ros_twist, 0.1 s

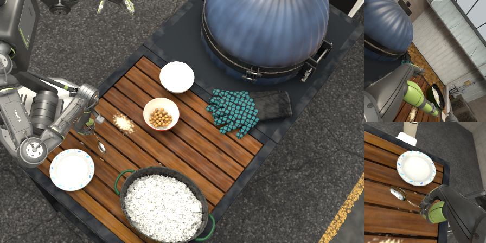R 338 -277 819, 33 12 -94, -74 -59 -33, 0, tips 15 39 124, 23 51 125, 6 53 123, -10 43 56, -22 42 51. L 409 89 1115, 14 -99 -3, -99 -14 5, 96, tips 15 12 123, 21 -106 124, 4 -106 125, -13 -107 122, -28 -104 102. Camera 616 -982 2546, 5 41 -91, 99 6 8

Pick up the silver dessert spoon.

right_twist: {linear: {x: 0.156, y: 0.076, z: 0.061}, angular: {x: 0.63, y: -0.42, z: -0.46}}
right_gripper: {position: 0.000}
right_thumb: {thumb_x: -0.005, thumb_y: -0.012, thumb_z: 0.010}
right_index: {index_x: 0.000, index_y: 0.000, index_z: 0.000}
right_middle: {middle_x: 0.000, middle_y: 0.000, middle_z: 0.000}
right_ring: {ring_x: 0.000, ring_y: 0.000, ring_z: 0.000}
right_little: {little_x: 0.000, little_y: 0.000, little_z: 0.000}
left_twist: {linear: {x: 0.000, y: 0.000, z: 0.000}, angular: {x: 0.00, y: 0.00, z: 0.00}}
left_gripper: {position: 0.096}
left_thumb: {thumb_x: 0.000, thumb_y: 0.000, thumb_z: 0.000}
left_index: {index_x: 0.000, index_y: 0.000, index_z: 0.000}
left_middle: {middle_x: 0.000, middle_y: 0.000, middle_z: 0.000}
left_ring: {ring_x: 0.000, ring_y: 0.000, ring_z: 0.000}
left_little: {little_x: 0.000, little_y: 0.000, little_z: 0.000}
